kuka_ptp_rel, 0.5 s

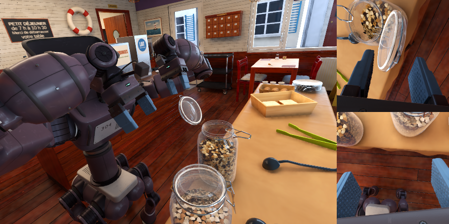R joints 135 78 -60 124 -83 93 65, 605 -146 346, 48 12 -87, 23 -97 0, 94. L joints 125 68 -43 125 -83 101 3, 577 101 349, 45 -20 -87, -89 -14 -42, 48. Torso joints 105. Camera 915 -432 537, -55 73 -41, 82 57 -10

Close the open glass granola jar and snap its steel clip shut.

R: PTP_REL {A1 0.02, A2 -0.05, A3 -0.01, A4 -0.03, A5 -0.01, A6 0.02, A7 0.02}
L: PTP_REL {A1 -5.36, A2 0.00, A3 -0.56, A4 -0.26, A5 -2.53, A6 -3.91, A7 -4.25}
